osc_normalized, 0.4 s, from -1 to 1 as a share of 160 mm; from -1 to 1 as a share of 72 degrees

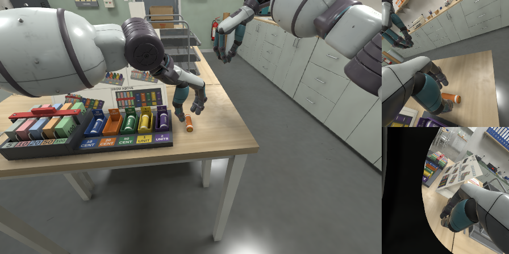R 927 -233 173, -1 0 -100, 0 100 0, 0, tips 21 52 153, 30 67 155, 6 67 154. L 721 -60 65, 3 -1 -100, -59 81 -2, 41, tips 21 -27 153, 30 -89 155, 6 -89 155. Base. Head -7 39. Camera 266 -10 369, 78 -9 -62, -12 -99 0

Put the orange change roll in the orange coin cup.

[0.000, 0.000, 0.000, 0.000, 0.000, 0.000, 0.99, 0.000, 0.000, 0.000, 0.000, 0.000, 0.000, 0.000, 0.000, 0.000, -0.048, 0.005, -0.089, -0.013, 0.000, -0.384, 0.44, 0.000, 0.003, 0.000, 0.000, 0.020, -0.003, 0.000, 0.023, -0.003, 0.000, 0.000, 0.000, 0.000, 0.000]
